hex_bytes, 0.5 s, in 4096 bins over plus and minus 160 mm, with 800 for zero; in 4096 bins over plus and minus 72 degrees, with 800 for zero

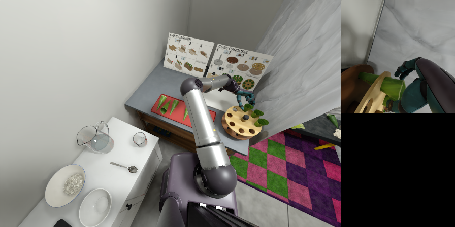R 509 619 437, 30 50 -82, 94 0 34, 53, tips 15 12 125, 24 80 126, 7 81 126, -10 42 59, -22 40 54. Base. Head 8 58. Camera 760, 0 85 53, 100 0 0

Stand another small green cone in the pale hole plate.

7487F66C48008008006CE7FE81A8018008008008008008008017E68387FE7FE810800800800800800
